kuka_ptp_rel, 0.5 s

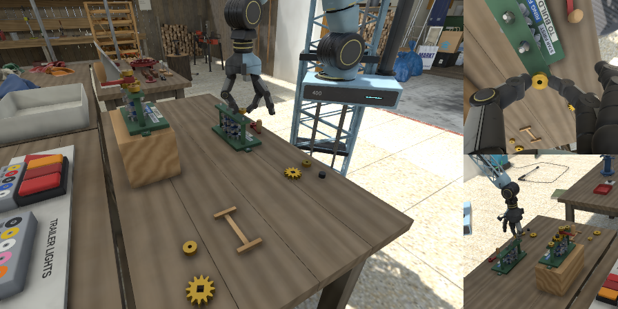R joints 54 14 19 129 -7 38 -140, 441 -283 153, 0 0 -100, -35 94 0, 22, tips 0 -26 175, 30 94 176, 0 20 178, -30 95 176. Torso joints 450. Base. Camera 1179 -36 436, -79 -31 -52, -36 93 -2

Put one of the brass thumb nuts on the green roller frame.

PTP_REL {A1 -0.55, A2 1.53, A3 -0.46, A4 0.52, A5 -0.98, A6 -1.93, A7 0.93}
GRIP(7.6)
